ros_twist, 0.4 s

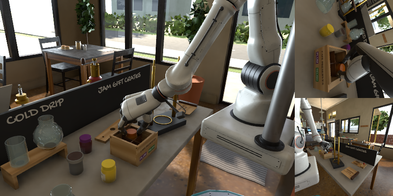R 368 386 864, 39 -18 -90, 47 88 3, 22, tips 23 37 176, 22 97 177, 9 64 89, -14 61 79, -31 60 72. Base. Camera -212 884 1322, 66 -65 -38, -69 -72 4

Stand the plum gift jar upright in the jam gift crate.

twist: {linear: {x: -0.042, y: 0.030, z: 0.128}, angular: {x: 0.00, y: 0.00, z: 0.01}}
gripper: {position: 0.024}
thumb: {thumb_x: -0.002, thumb_y: -0.007, thumb_z: 0.000}
index: {index_x: -0.001, index_y: 0.005, index_z: 0.001}
middle: {middle_x: 0.000, middle_y: -0.001, middle_z: 0.021}
ring: {ring_x: 0.002, ring_y: -0.008, ring_z: 0.020}
little: {little_x: -0.002, little_y: -0.006, little_z: 0.017}
cmd_vel: {linear: {x: 0.000, y: 0.000}, angular: {z: 0.000}}
